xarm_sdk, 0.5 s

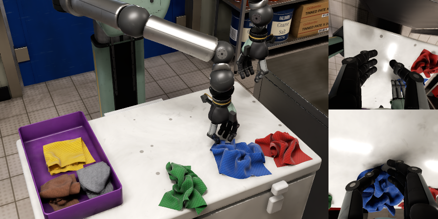R 628 94 875, 1 8 -100, -25 96 7, 17, tips 0 -18 145, 23 17 146, 0 17 147, -23 17 146. L 501 292 992, 0 1 -100, 99 17 0, 28, tips 0 24 145, 23 -22 146, 0 -22 146, -23 -22 147. Base. Camera 1491 -527 1780, -72 34 -60, 43 90 0
right.set_servo_cartesian([628.2, 94.3, 875.3, 175.8, 1.9, -165.4])
right.set_gripper_position(116)
right.move_thumb(0.0, -18.0, 144.8)
right.move_index(23.0, 17.3, 146.5)
right.move_middle(0.0, 16.9, 146.7)
right.move_ring(-23.0, 17.3, 146.5)
left.set_servo_cartesian([500.9, 292.0, 992.3, 180.0, -0.5, 99.7])
left.set_gripper_position(190)
left.move_thumb(0.0, 23.9, 144.9)
left.move_index(23.0, -22.0, 146.5)
left.move_middle(0.0, -22.0, 146.5)
left.move_ring(-23.0, -21.8, 146.7)
base.move(0.0, 0.0, 0.0)

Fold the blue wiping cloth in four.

right.set_servo_cartesian([628.8, 92.5, 871.3, 175.4, 1.9, -165.4])
right.set_gripper_position(117)
right.move_thumb(0.0, -18.3, 144.9)
right.move_index(23.0, 17.2, 146.5)
right.move_middle(0.0, 16.9, 146.8)
right.move_ring(-23.0, 17.2, 146.5)
left.set_servo_cartesian([500.9, 292.2, 992.3, 180.0, -0.6, 99.7])
left.set_gripper_position(187)
left.move_thumb(0.0, 24.0, 144.9)
left.move_index(23.0, -22.6, 146.6)
left.move_middle(0.0, -21.5, 146.5)
left.move_ring(-23.0, -21.1, 146.8)
base.move(0.1, 0.0, 0.0)
